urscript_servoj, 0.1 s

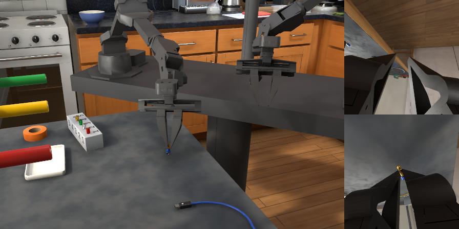R joints 49 53 52 -18 49 38, 524 -3 41, 47 19 -86, -35 94 2, 5. L joints 66 11 114 -48 58 109, 333 175 112, 62 17 -76, -26 97 1, 23. Camera 1178 315 433, -83 -39 -40, -43 90 0
servoj([0.8593, 0.9190, 0.9154, -0.3094, 0.8496, 0.6568]) # right
rq_move(235) # right
servoj([1.1526, 0.1963, 1.9953, -0.8443, 1.0187, 1.8948]) # left
rq_move(165) # left

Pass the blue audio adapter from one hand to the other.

servoj([0.9321, 0.9505, 0.8802, -0.4069, 0.8809, 0.8392]) # right
rq_move(255) # right
